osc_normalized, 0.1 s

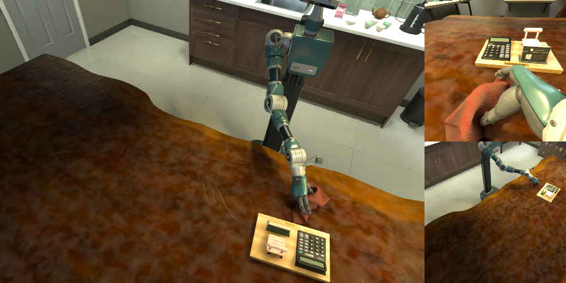R 715 181 794, 10 60 -79, 99 -14 2, 96, tips 15 -12 123, 24 106 124, 6 107 125, -10 40 66, -21 40 59. Base. Camera 1499 -121 1840, -68 -16 -71, -29 95 7

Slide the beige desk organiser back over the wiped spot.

[-0.007, -0.032, 0.059, 0.000, 0.000, 0.000, -1.00, 0.000, 0.000, 0.000, 0.000, 0.000, 0.000, 0.000, 0.000, 0.000, 0.000, 0.000, 0.000, 0.000, 0.000, 0.000, 0.000, 0.000, 0.000]
